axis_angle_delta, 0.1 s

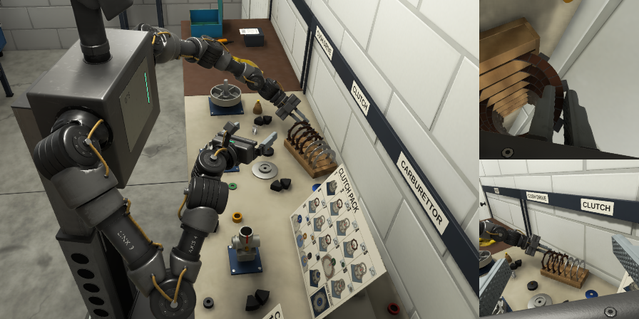R 440 27 438, 45 89 -7, 89 -44 14, 110. L 626 572 105, 80 -29 -53, 60 37 71, 11. Base. Camera 483 -863 1105, -7 75 -65, 99 11 3

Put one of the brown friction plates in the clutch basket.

right position: -0.1 0.0 0.0
left position: 0.0 0.0 1.7; gripper: 0.6
